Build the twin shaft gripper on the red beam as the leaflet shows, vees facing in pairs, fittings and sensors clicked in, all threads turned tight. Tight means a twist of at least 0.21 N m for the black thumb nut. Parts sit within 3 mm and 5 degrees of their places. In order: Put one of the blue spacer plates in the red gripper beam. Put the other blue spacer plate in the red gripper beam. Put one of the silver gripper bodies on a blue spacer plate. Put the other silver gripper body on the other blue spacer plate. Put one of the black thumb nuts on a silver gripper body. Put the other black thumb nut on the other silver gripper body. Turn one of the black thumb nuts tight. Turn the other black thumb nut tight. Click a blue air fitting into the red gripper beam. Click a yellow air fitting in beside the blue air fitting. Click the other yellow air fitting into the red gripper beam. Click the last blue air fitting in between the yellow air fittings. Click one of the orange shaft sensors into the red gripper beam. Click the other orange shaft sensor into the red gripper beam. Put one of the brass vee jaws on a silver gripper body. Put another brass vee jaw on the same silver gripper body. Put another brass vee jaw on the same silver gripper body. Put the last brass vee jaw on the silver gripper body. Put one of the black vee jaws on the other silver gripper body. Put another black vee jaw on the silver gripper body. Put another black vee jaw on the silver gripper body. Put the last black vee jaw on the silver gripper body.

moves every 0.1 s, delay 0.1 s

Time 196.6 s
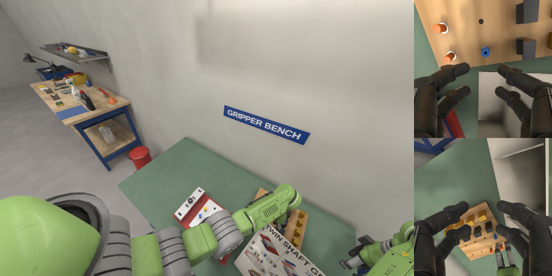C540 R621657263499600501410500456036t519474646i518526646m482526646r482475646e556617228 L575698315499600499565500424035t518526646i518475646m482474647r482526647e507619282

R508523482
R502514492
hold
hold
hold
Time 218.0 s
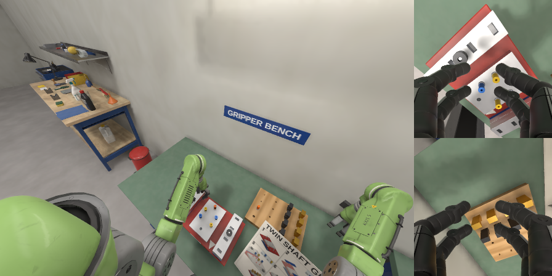C540 R639670302500600500410500456032t519476647i518524646m482524647r482476646e582621253 L476673342501600499597499524033t518524647i518475647m482475647r482525646e457629270

R499499499 L451497512500492501500
L449497506501492501500
L449497500501491501500
L452497490500492501500
L455498483500493501500
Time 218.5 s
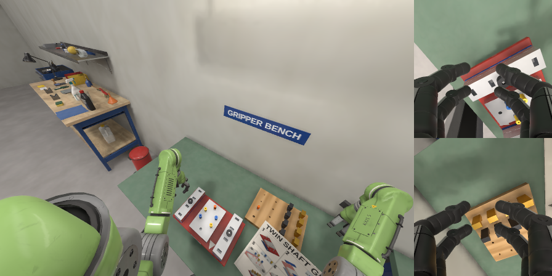C540 R639670302500600501410500456032t519476647i518524646m482524647r482476646e582621252 L452671345501600500593499538033t518524647i518475647m482475647r482525646e452627269

L462501482500495501500
L470503485500497501500
L483503491
L494501496
hold
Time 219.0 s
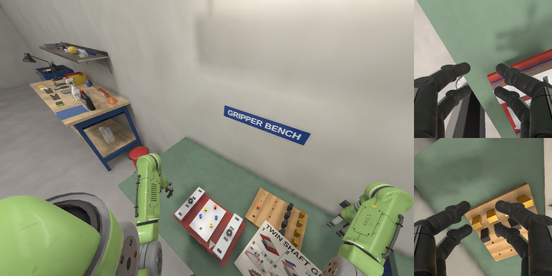C540 R639669302500600501410500456032t519476647i518524646m482524647r482476646e582621253 L437672339500600500590500544033t518524647i518475647m482475647r482525646e451627265

hold
hold
hold
R499499498
R500499498
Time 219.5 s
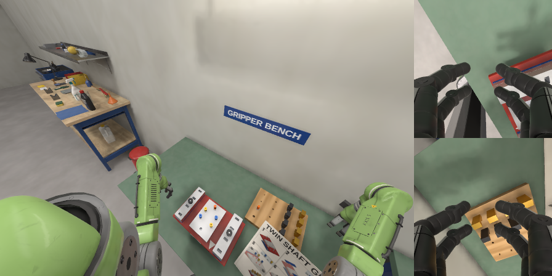C540 R639670302500600500410500456032t519476647i518524646m482524647r482476646e582621252 L437672338500600500590500543033t518524647i518475647m482475647r482525646e451627265

L500500499
hold
hold
hold
B498503502
B491512506
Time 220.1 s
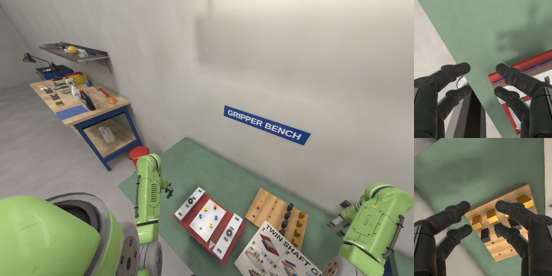C540 R639670302500600500410500456032t519476647i518524646m482524647r482476646e581621252 L437672338500600500590500543033t518524647i518475647m482475647r482525646e450627264

B481524512
B473535518
R490493497 B468541522
B466543523
L498500499500500499500 B468541522
